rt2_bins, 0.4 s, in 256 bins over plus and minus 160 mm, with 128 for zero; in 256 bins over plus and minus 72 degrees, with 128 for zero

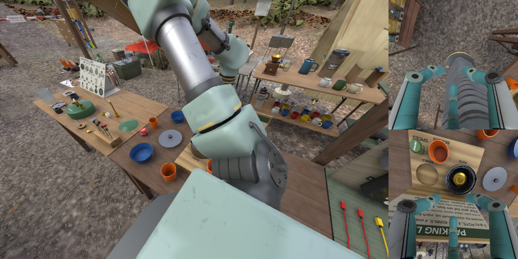R 211 -516 311, 7 0 -100, 94 -33 6, 56, tips 0 -36 147, 31 18 147, -31 18 147. L 353 330 383, 0 0 -100, 86 -50 0, 40, tips 0 28 147, 24 -14 147, -24 -14 147. Base. Head -59 45. Camera 67 -69 673, 36 -61 -71, -86 -51 0

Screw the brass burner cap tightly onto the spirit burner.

0 80 92 160 127 127 174 146 128 127 128 130 129 128 126 129 128 128 128 128 128 128 128 183 128 128 128 128 128 128 128 128 128 128 128 128 128 128
